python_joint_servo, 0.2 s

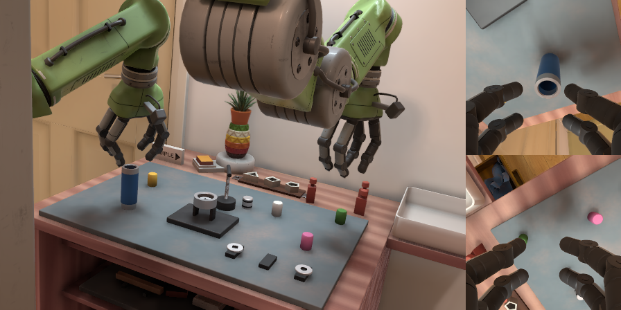R joints 3 11 46 52 55 -141 -101, 575 -222 149, 0 0 -100, -89 45 0, 33, tips 18 -25 147, 18 25 147, -18 25 147, -18 -25 147. L joints -18 -25 47 94 37 -138 36, 433 150 124, 20 20 -96, -87 49 -8, 41, tips 18 29 146, 18 -29 147, -18 -29 146, -18 29 146. Torso joints 821. Base. Camera -316 -377 429, 87 37 -31, 42 -90 10
right.servo_j([0.051, 0.197, 0.805, 0.913, 0.964, -2.468, -1.763])
right.gripper.move(0.033)
right.move_thumb(0.018, -0.025, 0.147)
right.move_index(0.018, 0.025, 0.147)
right.move_middle(-0.018, 0.025, 0.147)
right.move_ring(-0.018, -0.025, 0.147)
left.servo_j([-0.315, -0.437, 0.825, 1.640, 0.645, -2.406, 0.623])
left.gripper.move(0.041)
left.move_thumb(0.018, 0.029, 0.146)
left.move_index(0.018, -0.029, 0.147)
left.move_middle(-0.018, -0.029, 0.146)
left.move_ring(-0.018, 0.029, 0.146)
torso.move(0.821)
base.move(0.000, 0.000, 0.000)

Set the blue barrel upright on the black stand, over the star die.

right.move_thumb(0.018, -0.024, 0.146)
right.move_ring(-0.018, -0.024, 0.147)
left.servo_j([-0.214, -0.430, 0.935, 1.502, 0.878, -2.516, 0.732])
